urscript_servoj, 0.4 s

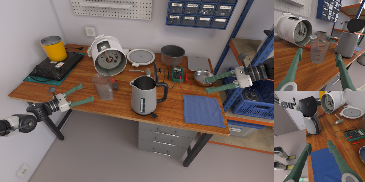R joints 115 28 -128 45 -2 61 -106, 771 -229 972, 9 79 -61, 99 -12 0, 60. L joints 61 55 -75 65 26 32 -110, 696 421 859, 80 -59 -12, -59 -80 0, 124. Torso joints 463. Camera 194 16 1457, 68 14 -71, 20 -98 0
servoj([2.0146, 0.4935, -2.2356, 0.7796, -0.0327, 1.0728, -1.8502]) # right
rq_move(131) # right
servoj([1.0624, 0.9580, -1.3101, 1.1378, 0.4519, 0.5651, -1.9125]) # left
rq_move(0) # left
set_torso([0.463])

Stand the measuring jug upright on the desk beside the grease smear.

halt
